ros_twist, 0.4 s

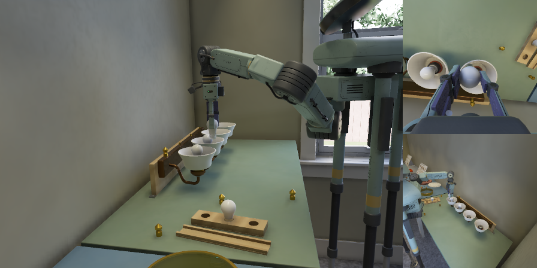R 638 -16 250, 0 0 -100, 12 99 0, 40. Base. Camera 678 1121 454, 0 -98 -21, -100 1 -5

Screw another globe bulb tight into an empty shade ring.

twist: {linear: {x: -0.037, y: -0.244, z: 0.019}, angular: {x: 0.01, y: 0.00, z: 0.64}}
gripper: {position: 0.038}
cmd_vel: {linear: {x: 0.000, y: 0.000}, angular: {z: 0.000}}
